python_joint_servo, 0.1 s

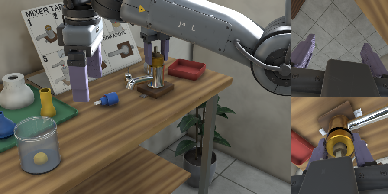R joints -5 21 16 82 -74 -68 -71, 340 -409 972, -1 0 -100, 79 61 0, 52. L joints 4 -2 -18 105 -3 -109 20, 425 114 1133, 0 0 -100, 0 -100 0, 94. Torso joints 744. Base. Camera 238 740 1453, 11 -87 -48, -99 -12 0
right.servo_j([-0.090, 0.358, 0.285, 1.438, -1.284, -1.185, -1.244])
right.gripper.move(0.052)
left.servo_j([0.069, -0.039, -0.308, 1.832, -0.048, -1.910, 0.356])
left.gripper.move(0.094)
torso.move(0.744)
base.move(0.000, 0.000, 0.000)

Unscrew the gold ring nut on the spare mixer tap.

right.servo_j([-0.083, 0.460, 0.169, 1.437, -1.291, -1.082, -1.530])
right.gripper.move(0.038)
left.servo_j([0.071, -0.039, -0.308, 1.831, -0.048, -1.910, 0.356])
